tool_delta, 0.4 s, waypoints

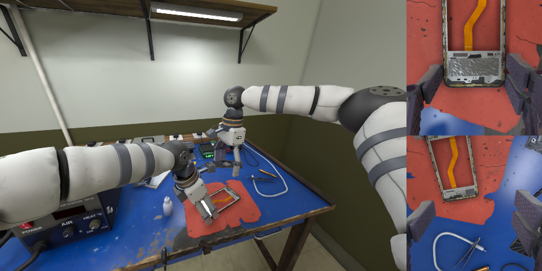R 84 279 406, -5 100 -2, -40 0 92, 90. L 1 376 316, 29 94 19, 55 0 -83, 73. Camera 1159, 0 38 93, 100 0 0

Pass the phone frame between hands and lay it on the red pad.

R500500500 L499500502501500500515
